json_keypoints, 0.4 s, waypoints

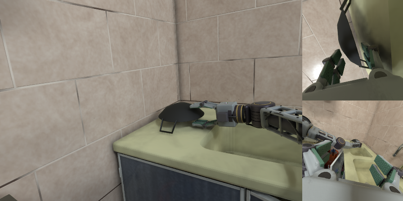R 404 -109 1139, 21 98 -7, 98 -21 -4, 112. L 707 775 938, 3 99 -10, -2 -10 -99, 59. Camera -5 480 1170, 79 57 -21, 57 -82 -9
{"right": {"points": [378.7, -225.7, 1147.3, 339.1, -94.7, 1141.5, 468.0, -122.5, 1136.2]}, "left": {"points": [703.6, 656.0, 950.2, 706.1, 771.3, 898.6, 707.6, 779.4, 977.1]}}

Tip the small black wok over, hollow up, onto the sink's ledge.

{"right": {"points": [378.9, -225.5, 1147.3, 339.3, -94.6, 1141.4, 468.2, -122.3, 1136.2]}, "left": {"points": [723.9, 658.5, 950.5, 727.0, 773.6, 898.7, 728.4, 781.9, 977.2]}}
